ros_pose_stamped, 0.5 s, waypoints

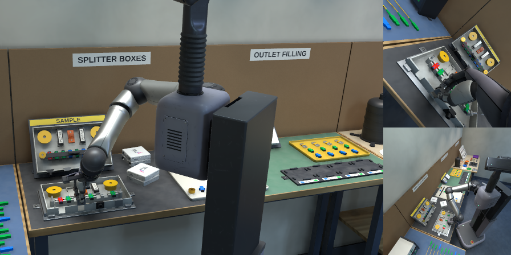R 412 -11 57, 1 1 -100, 80 -59 0, 6, tips 13 29 105, 20 49 105, 5 48 105, -8 36 47. Base. Camera -486 1126 857, 40 -85 -36, -89 -44 6
pose: {position: {x: 0.4124, y: -0.0106, z: 0.0568}, orientation: {x: -0.893, y: -0.450, z: -0.006, w: 0.001}}
gripper: {position: 0.0063}
thumb: {thumb_x: 0.0131, thumb_y: 0.0295, thumb_z: 0.1045}
index: {index_x: 0.0203, index_y: 0.0489, index_z: 0.1055}
middle: {middle_x: 0.0047, middle_y: 0.0479, middle_z: 0.1050}
ring: {ring_x: -0.0084, ring_y: 0.0358, ring_z: 0.0466}
base: {forward: 0.0000, left: 0.0000, turn_left: 0.000}

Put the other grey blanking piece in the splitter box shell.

pose: {position: {x: 0.4116, y: -0.0113, z: 0.0555}, orientation: {x: -0.892, y: -0.452, z: -0.007, w: 0.000}}
gripper: {position: 0.0000}
thumb: {thumb_x: 0.0139, thumb_y: 0.0426, thumb_z: 0.1003}
index: {index_x: 0.0190, index_y: 0.0424, index_z: 0.1033}
middle: {middle_x: 0.0045, middle_y: 0.0418, middle_z: 0.1020}
ring: {ring_x: -0.0083, ring_y: 0.0349, ring_z: 0.0474}
base: {forward: 0.0000, left: 0.0001, turn_left: 0.001}
